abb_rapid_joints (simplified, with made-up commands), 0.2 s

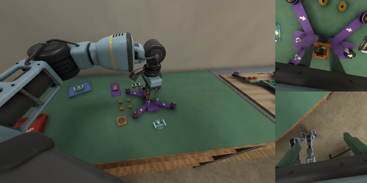R joints 27 122 29 122 129 -90 42, 365 -339 206, 0 0 -100, 0 -100 0, 110. L joints 131 22 -93 88 -82 90 11, 547 79 51, -1 -1 -100, 82 58 -1, 37. Torso joints 326. Base. Head 19 44. Camera 218 27 381, 68 24 -69, 33 -95 0
T_ROB_R: MoveAbsJ [27.1,121.9,29.4,121.8,128.5,-90.3,41.9], v10, fine, tool0;
T_ROB_R: g_MoveTo 110.0;
T_ROB_L: MoveAbsJ [130.9,22.0,-93.1,87.7,-81.7,90.0,10.8], v10, fine, tool0;
T_ROB_L: g_MoveTo 36.8;
Set_torso [325.8];
Set_base [0.0,0.0,0.0];
Set_head [19.0,43.6];

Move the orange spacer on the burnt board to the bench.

T_ROB_L: MoveAbsJ [132.0,21.5,-92.5,87.0,-80.8,91.5,10.6], v80, fine, tool0;
T_ROB_L: g_MoveTo 34.2;
Set_base [-0.1,0.0,0.0];
